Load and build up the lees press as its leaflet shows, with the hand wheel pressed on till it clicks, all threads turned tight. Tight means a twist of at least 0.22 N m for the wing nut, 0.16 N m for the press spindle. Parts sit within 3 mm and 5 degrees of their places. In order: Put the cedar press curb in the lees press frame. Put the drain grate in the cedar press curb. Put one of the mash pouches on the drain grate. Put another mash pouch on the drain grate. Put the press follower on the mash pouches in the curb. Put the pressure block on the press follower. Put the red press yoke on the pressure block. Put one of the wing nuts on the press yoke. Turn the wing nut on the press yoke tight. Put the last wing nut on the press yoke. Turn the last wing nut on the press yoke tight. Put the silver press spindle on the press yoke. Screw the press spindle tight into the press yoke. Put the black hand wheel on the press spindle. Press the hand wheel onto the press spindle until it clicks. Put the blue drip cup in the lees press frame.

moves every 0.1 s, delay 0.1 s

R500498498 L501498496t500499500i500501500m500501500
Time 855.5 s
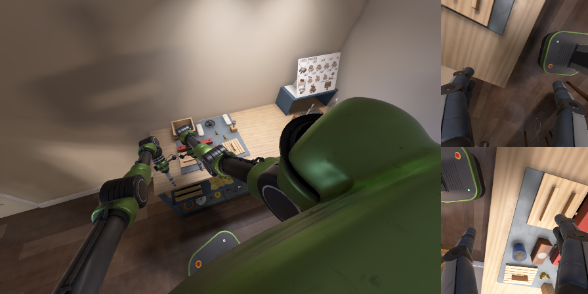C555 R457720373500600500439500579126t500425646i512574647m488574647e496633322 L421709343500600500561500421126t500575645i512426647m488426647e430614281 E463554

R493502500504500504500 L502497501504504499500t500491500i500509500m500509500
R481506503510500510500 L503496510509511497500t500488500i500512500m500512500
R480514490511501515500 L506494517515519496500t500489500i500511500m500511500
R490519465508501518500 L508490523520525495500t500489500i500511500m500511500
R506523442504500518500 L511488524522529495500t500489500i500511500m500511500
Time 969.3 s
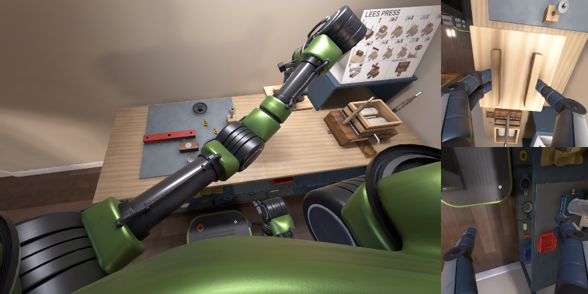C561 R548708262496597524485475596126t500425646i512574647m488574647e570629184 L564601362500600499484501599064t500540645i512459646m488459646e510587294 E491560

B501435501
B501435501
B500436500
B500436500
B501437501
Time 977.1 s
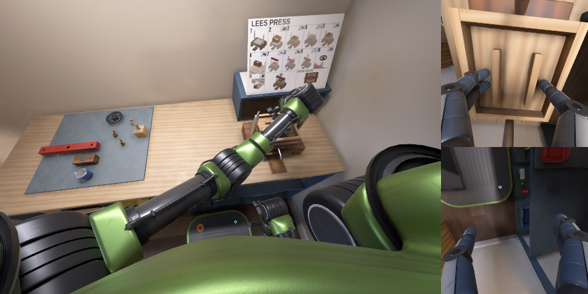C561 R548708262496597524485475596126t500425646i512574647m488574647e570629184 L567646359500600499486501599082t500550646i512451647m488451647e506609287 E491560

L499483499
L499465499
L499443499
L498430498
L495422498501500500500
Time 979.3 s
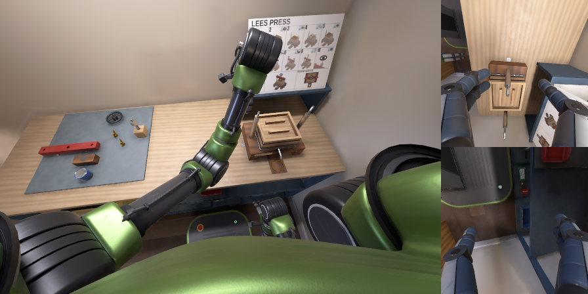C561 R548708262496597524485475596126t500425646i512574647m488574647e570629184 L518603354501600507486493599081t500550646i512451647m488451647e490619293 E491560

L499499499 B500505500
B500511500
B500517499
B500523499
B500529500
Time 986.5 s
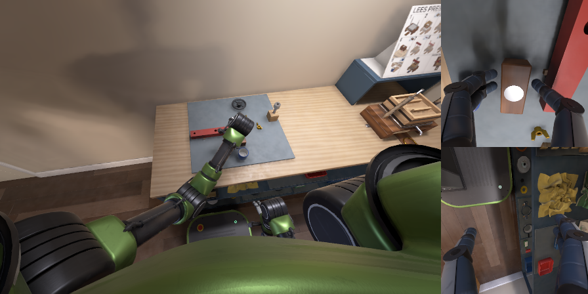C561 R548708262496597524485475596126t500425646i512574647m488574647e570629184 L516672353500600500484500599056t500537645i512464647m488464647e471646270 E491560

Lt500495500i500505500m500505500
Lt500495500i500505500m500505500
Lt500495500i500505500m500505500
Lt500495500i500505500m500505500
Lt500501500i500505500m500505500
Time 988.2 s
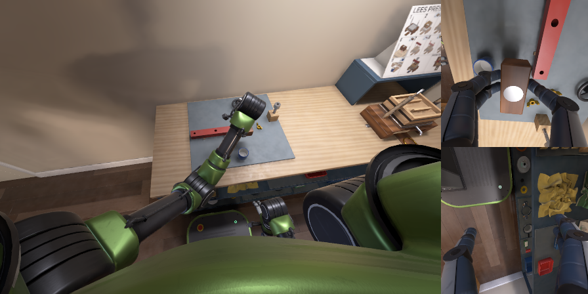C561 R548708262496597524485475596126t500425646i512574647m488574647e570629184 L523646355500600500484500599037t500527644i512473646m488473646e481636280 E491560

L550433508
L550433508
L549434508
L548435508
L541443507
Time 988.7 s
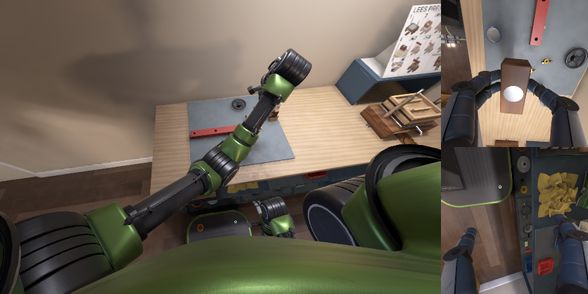C561 R548708262496597524485475596126t500425646i512574647m488574647e570629184 L545617359500600499484500599037t500527644i512473646m488473646e499611291 E491560

L532455504
L519471502
L509485501
hold
hold
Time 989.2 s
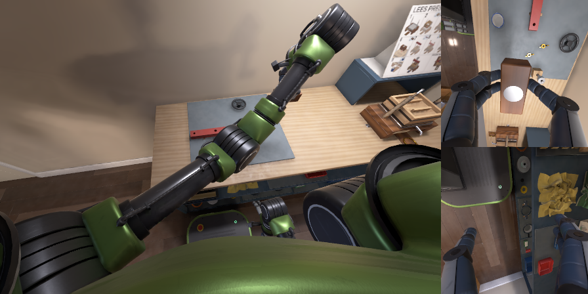C561 R548708262496597524485475596126t500425646i512574647m488574647e570629184 L558599362500600499484500599037t500527644i512473646m488473646e508590295 E491560

hold
L499499498
hold
B500499500
B500496500
B500491500
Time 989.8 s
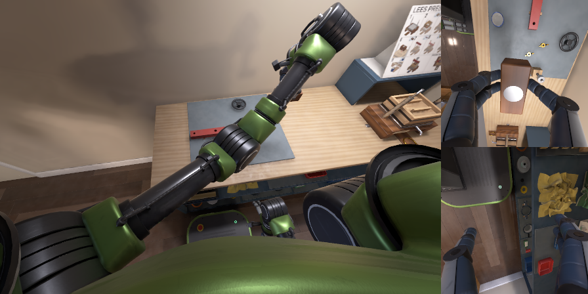C561 R548708262496597524485475596126t500425646i512574647m488574647e571629184 L559599362500600500484500599037t500527644i512473646m488473646e509590295 E491560

Lt500470488 B500486500
B500481500
B500477501
B500473501
B500469500
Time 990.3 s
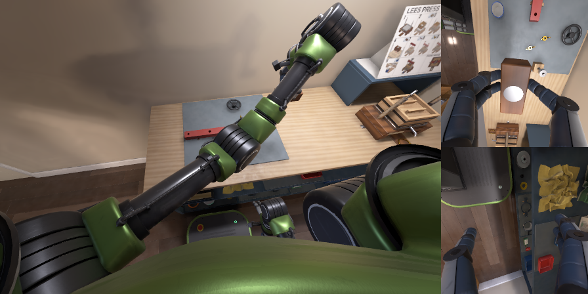C561 R548708262496597524485475596126t500425646i512574647m488574647e569629184 L559599362500600500484500599037t500527644i512473646m488473646e507590294 E491560

B500465500
B500461501
B500457501
B500453501
B500450501
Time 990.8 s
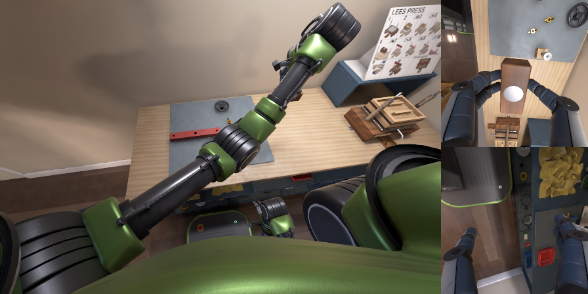C561 R548708262496597524485475596126t500425646i512574647m488574647e568629184 L559599362500600500484500599037t500527644i512473646m488473646e507590294 E491560

B500448501
B499445501
B499443501
B500441501
B500439501
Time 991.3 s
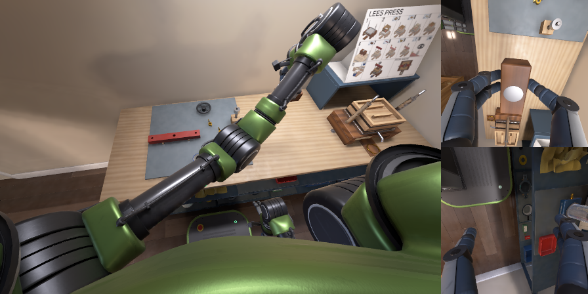C561 R548708262496597524485475596126t500425646i512574647m488574647e567629184 L559599362500600500484500599037t500527644i512473646m488473646e506590294 E491560

B500437501
B500436501
B500436501
B500436501
B500436501
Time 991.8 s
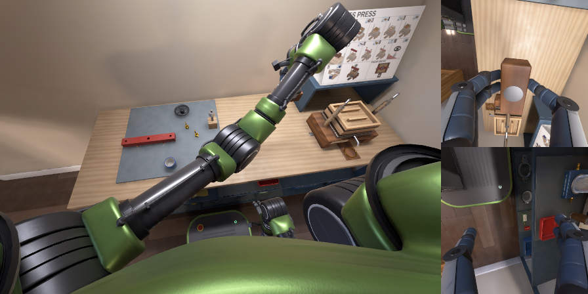C561 R548708262496597524485475596126t500425646i512574647m488574647e567629184 L559599362500600500484500599037t500527644i512473646m488473646e505590294 E491560

B500436501
B500436501
B500437501
B500439501
B500440501
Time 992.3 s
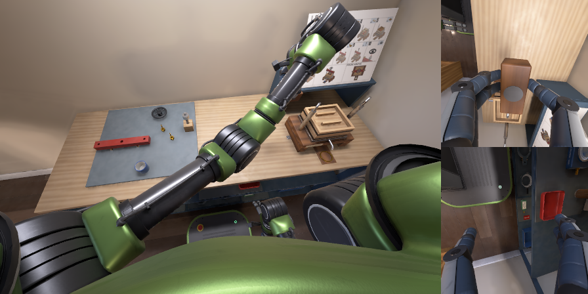C561 R548708262496597524485475596126t500425646i512574647m488574647e567629184 L558599362500600500484500599037t500527644i512473646m488473646e505590294 E491560

B500442501
B500445501
B500448501
B499450501
B499453501
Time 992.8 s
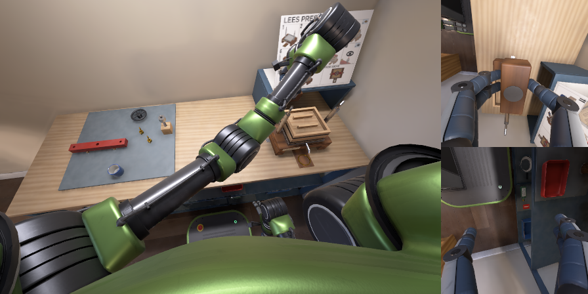C561 R548708262496597524485475596126t500425646i512574647m488574647e567629184 L558599362500600500484500599037t500527644i512473646m488473646e505590294 E491560

B500456501
B500460501
B500464501
B500468500
B500472500
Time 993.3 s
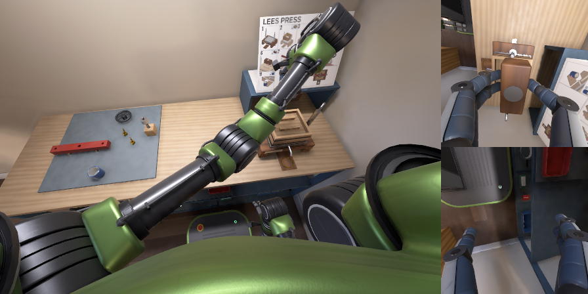C561 R548708262496597524485475596126t500425646i512574647m488574647e568629184 L558599362500600500484500599037t500527644i512473646m488473646e506590294 E491560

B500477500
B500481501
B500486501
Lt500470489m500527490 B500490500
hold
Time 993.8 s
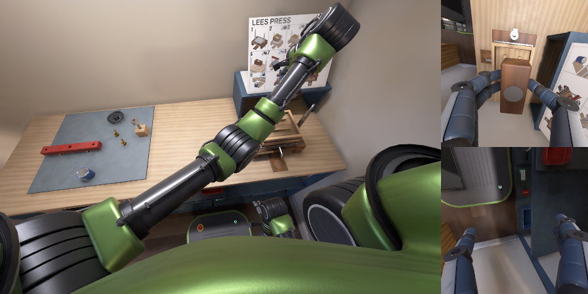C561 R548708262496597524485475596126t500425646i512574647m488574647e570629184 L558599362500600500484500599037t500527644i512473646m488473646e507590294 E491560

hold
hold
hold
hold
hold
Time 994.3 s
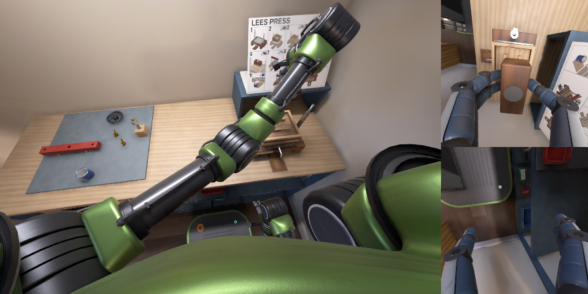C561 R548708262496597524485475596126t500425646i512574647m488574647e571629184 L559599362500600500484500599037t500527644i512473646m488473646e509590295 E491560

hold
hold
hold
L507511496500501500500
L515524494500502500500
L516540493
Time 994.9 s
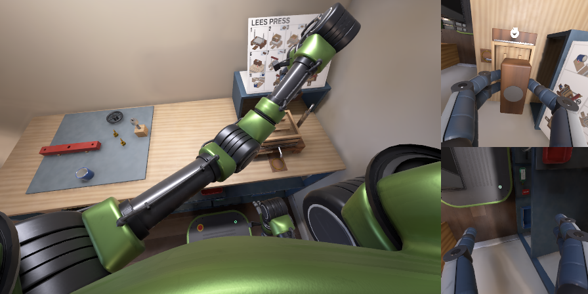C561 R548708262496597524485475596126t500425646i512574647m488574647e571629184 L559600362500600500484500599037t500527644i512473646m488473646e509590294 E491560

L510548495
L504554497
L500553498
L499546499
L499536498
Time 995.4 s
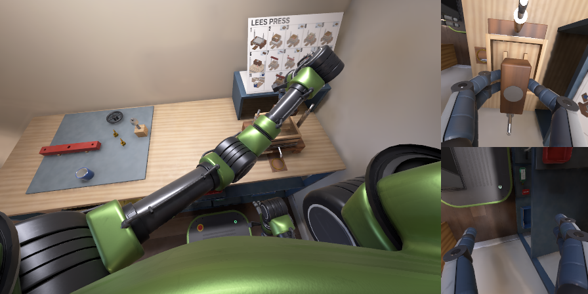C561 R548708262496597524485475596126t500425646i512574647m488574647e570629184 L564621360500600499485500599037t500527644i512473646m488473646e507600290 E491560

L499521498
L499509498
hold
hold
L499501500500501498500
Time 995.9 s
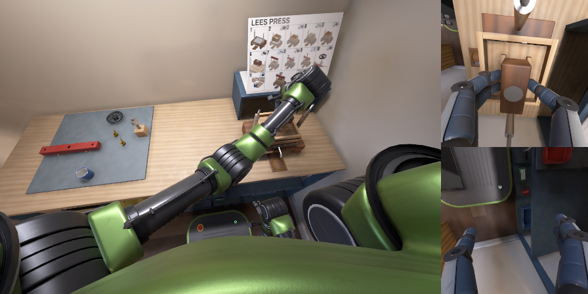C561 R548708262496597524485475596126t500425646i512574647m488574647e570629184 L564631360500600500485500599037t500527644i512473646m488473646e506605289 E491560

L499503500499501497500
L498510500
L498515500
L499518499
L499516499
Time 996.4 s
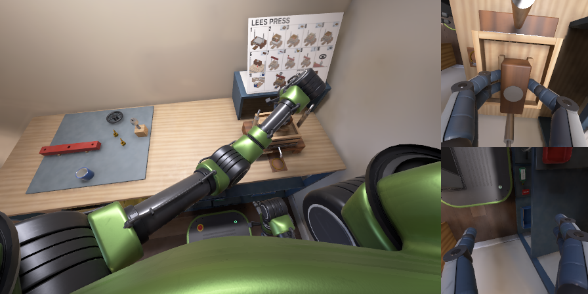C561 R548708262496597524485475596126t500425646i512574647m488574647e570629184 L564635360502600499486502599037t500527644i512473646m488473646e505607289 E491560

L499514499
L499512499
L499507499
hold
hold
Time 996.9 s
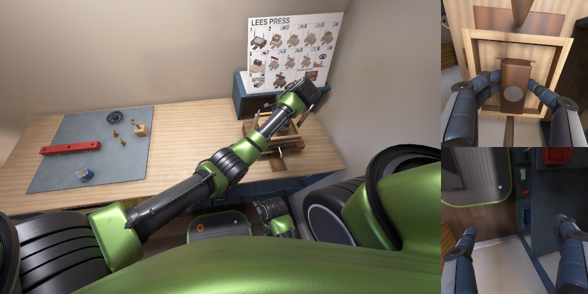C561 R548708262496597524485475596126t500425646i512574647m488574647e570629184 L564641360502600499486502599037t500527644i512473646m488473646e504610288 E491560

L499499499
hold
Lt500477493i500520493m500521493
Lt500492498i500507498m500507498
Lt500501500i500499500m500499500
Lt500502500i500498500m500498500
Lt500503500i500497500m500497500
Lt500503500i500496500m500496500
Lt500507500i500494500m500493500
Lt500505501m500495500
hold
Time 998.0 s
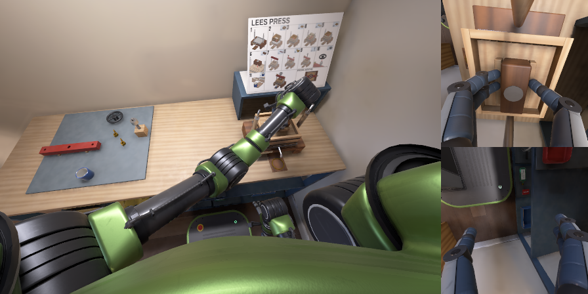C561 R548708262496597524485475596126t500425646i512574647m488574647e570629184 L564641361502600499486502599049t500533645i512468646m488467647e504610288 E491560

hold
hold
hold
L499483499t500504500i500496500m500496500
L499464499
L500441499t500503500m500497500
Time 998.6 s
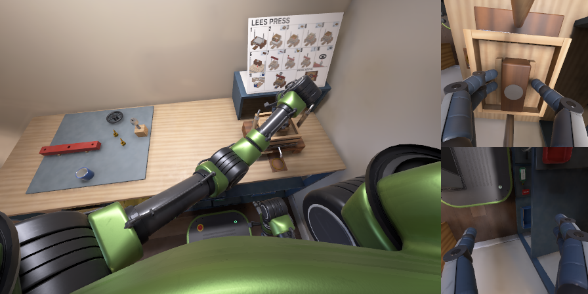C561 R548708262496597524485475596126t500425646i512574647m488574647e570629184 L564638361503600499486502599058t500538646i512463646m488463647e504610288 E491560

L497429498
L485424498
L469431497
L447452497500500501500
L429475497
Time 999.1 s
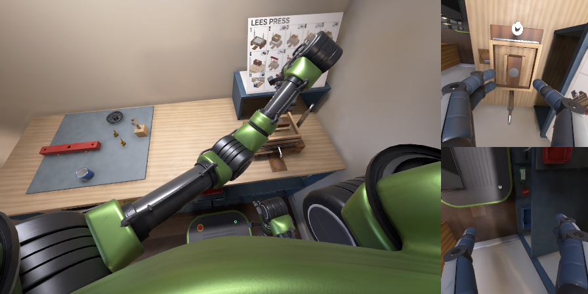C561 R548708262496597524485475596126t500425646i512574647m488574647e570629184 L557609360503600499486501599062t500540646i512461646m488461647e506600293 E491560

L418492496500499502500
L414499496501499502500
L414500495502500502500
L414501495504500501500
L413501495506501501500
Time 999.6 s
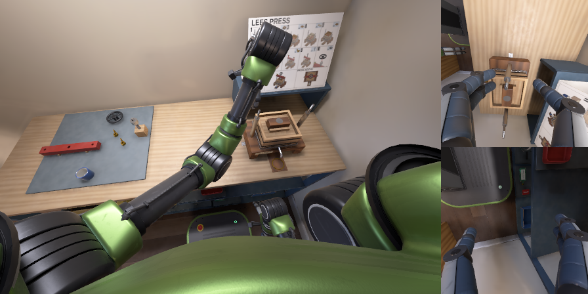C561 R548708262496597524485475596126t500425646i512574647m488574647e570629184 L522605359502600502486498599062t500540646i512461646m488461647e492614296 E491560

L413502495508501501500
L415505495508501501500
L421511495505500501500
L438526496498499501500
L458541498491498501500
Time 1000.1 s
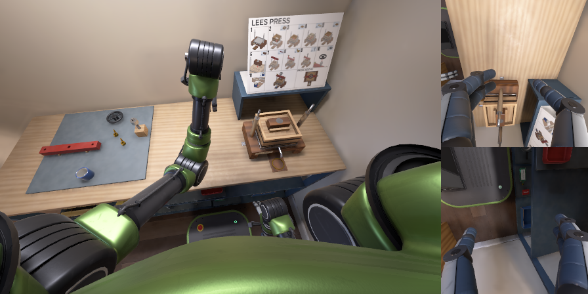C561 R548708262496597524485475596126t500425646i512574647m488574647e570629184 L486607357501599512487488598062t500540646i512461646m488461647e473628295 E491560

L478551499490498501500
L491553500492498501500
L498548499
L500539499
L500524498
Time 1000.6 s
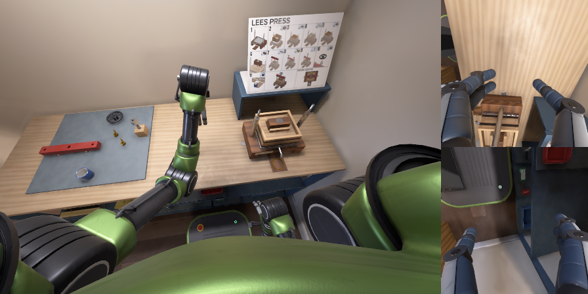C561 R548708262496597524485475596126t500425646i512574647m488574647e570629184 L478629357500600500484500599062t500540646i512461646m488461647e462638288 E491560

L499510499500500500500
L499502499
hold
hold
hold
B500503500
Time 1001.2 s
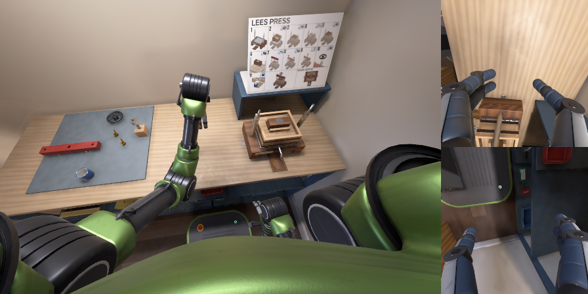C561 R548708262496597524485475596126t500425646i512574647m488574647e570629184 L478633357500600500484500599062t500540646i512461646m488461647e461641284 E491560

B500509500
B500516500
B500522500
B500528500
B500534499
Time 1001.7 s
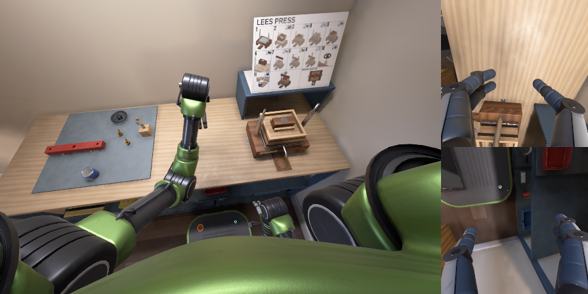C561 R548708262496597524485475596126t500425646i512574647m488574647e572629185 L477633357500600500484500599062t500540646i512461646m488461647e462641284 E491560

B500539499
B500544500
B500549500
B500554499
B500558499
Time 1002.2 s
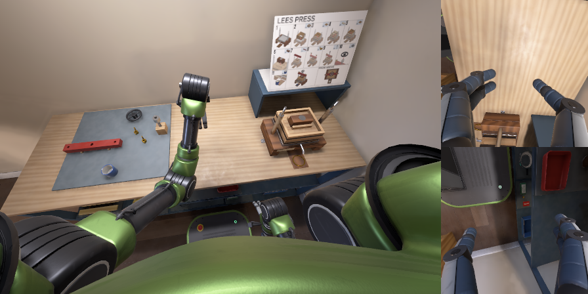C561 R548708262496597524485475596126t500425646i512574647m488574647e573629185 L478633357500600500484500599062t500540646i512461646m488461647e463641285 E491560

B500561500
B500564500
B500567499
B500569499
B500570500
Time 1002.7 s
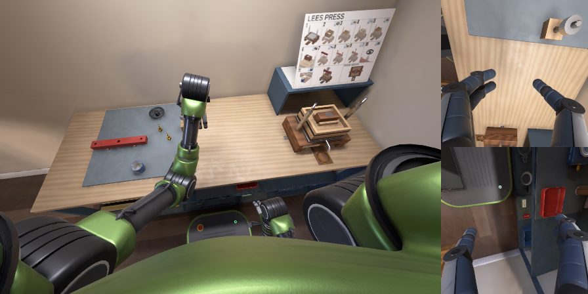C561 R548708262496597524485475596126t500425646i512574647m488574647e574629185 L478633357500600500484500599062t500540646i512461646m488461647e465641285 E491560

B500571500
B500572499
B499572499
B499571500
B500569500
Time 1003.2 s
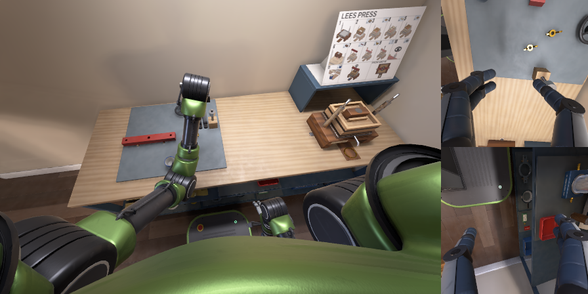C561 R548708262496597524485475596126t500425646i512574647m488574647e575629185 L478633357500600500484500599062t500540646i512461646m488461647e465641285 E491560

B500567499
B500565499
B500563499
B500559500
B500555500
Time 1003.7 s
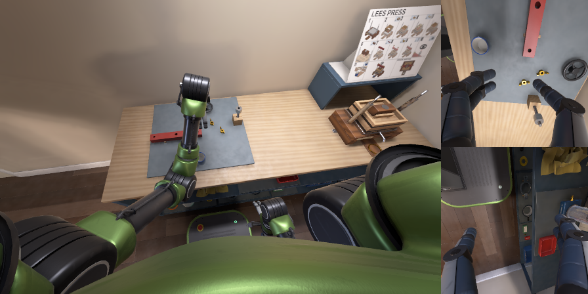C561 R549708262496597524485475596126t500425646i512574647m488574647e574629185 L478633357500600500484500599062t500540646i512461646m488461647e465641285 E491560

B500550499
B500545499
B500540500
B500535500
B500529500
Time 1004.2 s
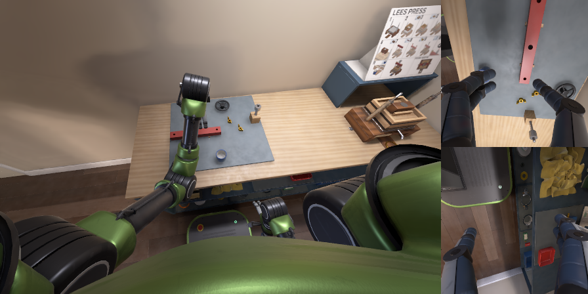C561 R549708262496597524485475596126t500425646i512574647m488574647e573629185 L478633357500600500484500599062t500540646i512461646m488461647e464641285 E491560

B500523500
B500517500
B500511500
hold
hold
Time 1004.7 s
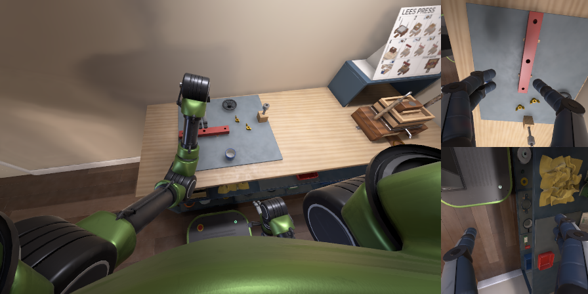C561 R549708262496597524485475596126t500425646i512574647m488574647e572629184 L478633357500600500484500599062t500540646i512461646m488461647e462641284 E492560

hold
hold
hold
hold
L497514506
